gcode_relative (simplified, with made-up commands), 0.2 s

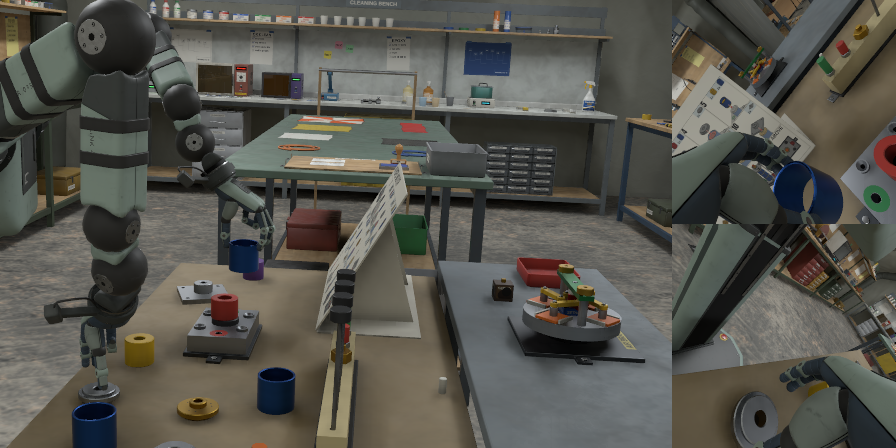R 246 -231 44, -1 0 -100, -26 97 1, 74, tips 12 -4 105, 20 83 105, 6 82 106, -8 34 56. L 486 62 157, -1 0 -100, -96 27 1, 47, tips 13 -7 105, 20 -66 105, 5 -67 105, -9 -36 47. Base. Camera 334 -1346 502, 22 95 -21, 98 -21 4

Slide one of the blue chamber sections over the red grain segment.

T1 G91 G1 X0.0 Y-0.4 Z-0.1
T2 G91 G1 X-19.9 Y-39.9 Z0.1 A0.2 B0.0 C0.0 S32.6
